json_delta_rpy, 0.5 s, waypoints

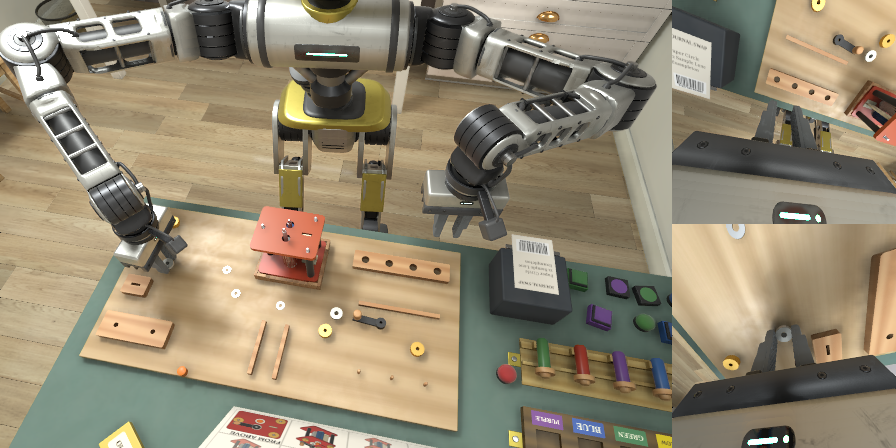R 419 -302 35, 0 0 -100, 99 -17 0, 21. L 402 218 184, 0 0 -100, 0 -100 0, 21. Base. Camera 758 60 742, -53 -4 -84, -7 100 0

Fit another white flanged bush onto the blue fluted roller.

{"right": {"position": {"x": -7.7, "y": 50.6, "z": 78.3}, "rotation": {"roll": -0.4, "pitch": -0.2, "yaw": -14.6}, "grip": 0.09}, "left": {"position": {"x": 0.2, "y": -0.3, "z": -0.1}}, "base": {"forward": -0.1, "left": 0.0, "turn_left": 0.0}}
